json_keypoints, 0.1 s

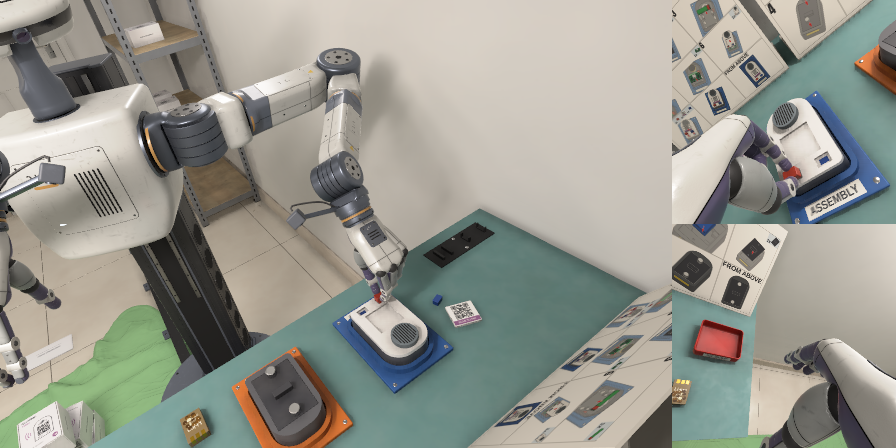R 450 36 267, 0 0 -100, 100 0 0, 96, tips 15 -12 123, 21 106 124, 4 106 125, -13 107 122, -28 104 102. L 322 493 64, 0 -1 -100, -91 -42 0, 0, tips 15 -37 124, 16 -59 125, 7 -45 62, -10 -42 56, -22 -42 51. Base. Camera 864 425 631, -81 2 -59, 15 97 -17
{"right": {"points": [450.0, 35.7, 387.4, 391.9, 35.7, 267.4, 507.9, 35.7, 267.3], "thumb": [14.9, -12.0, 123.1], "index": [21.1, 105.6, 124.2], "middle": [3.9, 106.3, 125.3], "ring": [-12.5, 106.7, 121.6], "little": [-28.1, 104.4, 102.2]}, "left": {"points": [322.2, 493.6, 184.5, 313.2, 488.4, 64.5, 331.3, 496.9, 64.4], "thumb": [15.0, -36.7, 123.6], "index": [16.0, -58.6, 124.5], "middle": [6.5, -44.8, 62.4], "ring": [-10.1, -42.2, 55.9], "little": [-22.0, -42.1, 50.7]}, "base": [0.0, 0.0, 0.000]}

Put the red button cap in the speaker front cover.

{"right": {"points": [449.8, 35.6, 387.4, 391.7, 35.6, 267.4, 507.7, 35.6, 267.4]}, "left": {"points": [322.1, 493.5, 181.3, 313.2, 488.4, 61.4, 331.3, 496.9, 61.3], "thumb": [16.1, -48.7, 119.2], "index": [17.9, -46.9, 120.2], "middle": [6.4, -45.0, 63.2], "ring": [-10.5, -41.7, 56.5], "little": [-21.6, -42.1, 50.5]}, "base": [0.1, 0.1, 0.000]}
